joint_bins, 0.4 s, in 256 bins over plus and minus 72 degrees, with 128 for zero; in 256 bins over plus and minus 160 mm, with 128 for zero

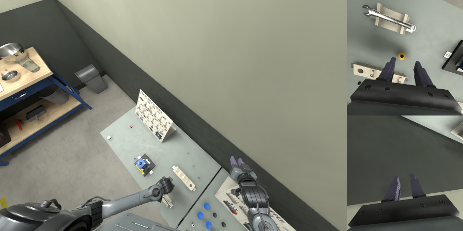R joints -38 12 11 136 -20 -51 26, 363 -300 394, 71 0 -71, 0 100 -1, 30. L joints -14 14 -57 84 10 -64 27, 137 40 82, 0 0 -100, 38 93 0, 50. Torso joints 781. Base. Head 15 64. Camera 220 16 1073, 42 11 -90, 26 -97 0

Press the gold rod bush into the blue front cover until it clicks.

128 128 128 128 128 128 128 81 132 125 124 118 125 134 124 136 128 128 128 128 128 128
